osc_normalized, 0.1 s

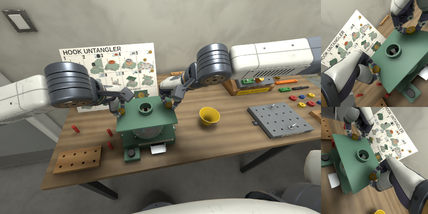R 439 -104 171, 0 0 -100, 79 61 0, 11, tips 15 29 124, 15 65 125, 6 45 63, -10 42 56, -22 41 51. L 441 72 170, 0 0 -100, -95 32 0, 11, tips 16 -29 124, 15 -64 125, 7 -45 62, -10 -42 56, -22 -41 51. Base. Head -10 49. Camera 127 -14 524, 65 -12 -75, -18 -98 0

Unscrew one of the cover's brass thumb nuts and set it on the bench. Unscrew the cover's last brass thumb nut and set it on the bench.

[-0.003, 0.001, 0.000, 0.000, 0.000, 0.000, 1.00, -0.003, -0.012, 0.004, 0.001, 0.011, 0.005, 0.000, 0.000, 0.000, 0.000, 0.000, 0.000, 0.000, 0.000, 0.000, -0.001, 0.005, 0.000, 0.000, 0.000, 0.000, 1.00, -0.003, 0.016, 0.009, -0.006, -0.014, 0.009, 0.000, 0.000, 0.000, 0.000, 0.000, 0.000, 0.000, 0.000, 0.000, 0.000, 0.000, 0.000, 0.000, 0.000]
